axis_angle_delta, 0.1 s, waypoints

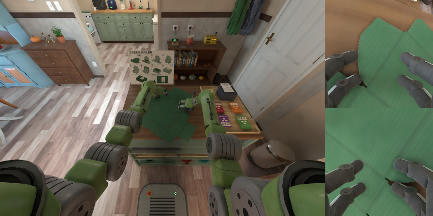R 661 -163 930, 40 38 -83, 1 -91 -41, 40, tips 18 -28 147, 18 28 147, -18 25 146, -18 -28 147. L 807 5 936, 55 -34 -76, 0 -92 40, 56, tips 18 36 147, 18 -36 147, -18 -33 147, -18 36 147. Base. Head 0 50. Camera 112 -1 1582, 64 0 -77, 0 -100 0

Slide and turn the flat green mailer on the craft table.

right position: -1.5 1.0 -0.5; rotation: 0.15 -0.97 -0.19 0.2; thumb: 0.0 0.0 0.0; index: 0.0 0.0 0.0; middle: 0.0 0.6 0.2; ring: 0.0 0.0 0.0
left position: -5.4 2.6 0.0; rotation: 0.32 0.94 -0.14 0.6; gripper: 5.6; thumb: 0.0 0.1 0.0; index: 0.0 0.0 0.0; middle: 0.0 -0.7 0.0; ring: 0.0 0.0 0.0
base: 0.0 0.1 0.0
head: 0.1 0.0
